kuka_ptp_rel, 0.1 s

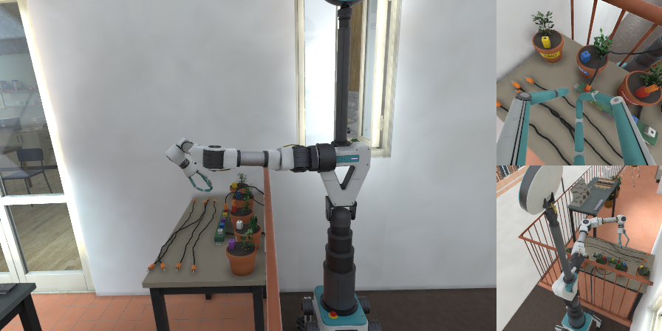R joints 116 70 69 77 46 90 24, -227 -689 183, -31 51 -80, 95 19 -25, 17, tips 0 -31 199, 6 3 199, -6 3 200. Torso joints 335. Base. Camera 1339 -369 746, -96 -6 -27, -4 100 -6

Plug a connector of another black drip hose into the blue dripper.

PTP_REL {A1 0.13, A2 0.47, A3 -2.33, A4 1.00, A5 3.21, A6 0.63, A7 0.92}
GRIP(16.4)
